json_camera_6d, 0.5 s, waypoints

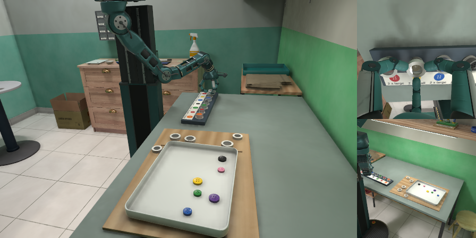R 205 -167 1476, 4 91 40, -75 29 -59, 36, tips 0 -27 136, 23 13 137, -23 13 136. Base. Camera 509, -4 -91 -41
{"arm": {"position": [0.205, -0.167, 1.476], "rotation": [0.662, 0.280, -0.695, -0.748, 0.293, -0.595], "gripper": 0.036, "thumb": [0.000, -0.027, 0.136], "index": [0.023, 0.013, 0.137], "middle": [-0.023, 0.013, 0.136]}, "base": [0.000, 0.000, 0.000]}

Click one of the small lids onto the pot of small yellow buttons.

{"arm": {"position": [0.205, -0.159, 1.479], "rotation": [0.662, 0.280, -0.695, -0.749, 0.294, -0.594], "gripper": 0.022, "thumb": [0.000, -0.017, 0.131], "index": [0.009, 0.004, 0.129], "middle": [-0.009, 0.004, 0.127]}, "base": [0.000, 0.000, 0.000]}
